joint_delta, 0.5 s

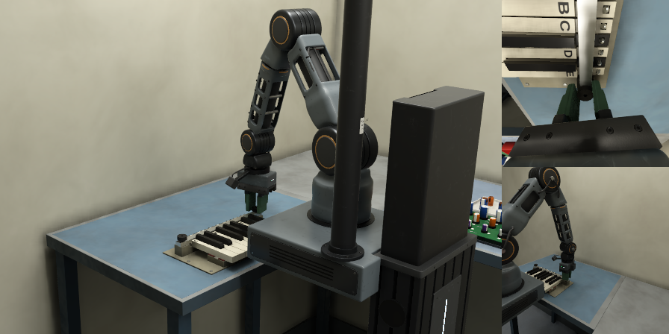R joints 12 31 131 0 18 67, 384 -71 56, 0 0 -100, 98 19 0, 24. Torso joints 589. Base. Camera -786 1279 735, 63 -71 -30, -75 -67 2

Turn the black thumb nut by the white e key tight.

R500502500500498514510
